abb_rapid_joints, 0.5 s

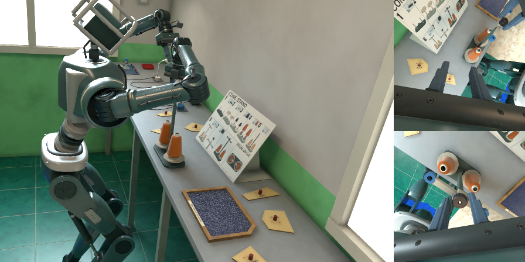R joints 110 22 -79 103 -67 103 -141, 366 -39 306, 0 1 -100, 73 -69 0, 34. L joints 116 61 -79 103 -55 86 -17, 419 191 393, 18 -54 -82, -94 -34 2, 38. Torso joints 361. Base. Camera -185 -1490 861, 38 82 -42, 92 -36 13
T_ROB_R: MoveAbsJ [109.6,22.2,-78.7,103.4,-67.3,102.9,-140.8], vmax, fine, tool0;
T_ROB_R: g_MoveTo 33.8;
T_ROB_L: MoveAbsJ [115.6,60.8,-78.6,103.5,-55.5,86.2,-17.3], vmax, fine, tool0;
T_ROB_L: g_MoveTo 38.0;
Set_torso [360.8];
Set_base [0.0,0.0,0.0];

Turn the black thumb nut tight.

T_ROB_R: MoveAbsJ [109.6,22.2,-78.6,103.4,-67.3,102.9,-140.8], vmax, fine, tool0;
T_ROB_R: g_MoveTo 0.0;
Set_base [-0.2,-0.1,0.0];
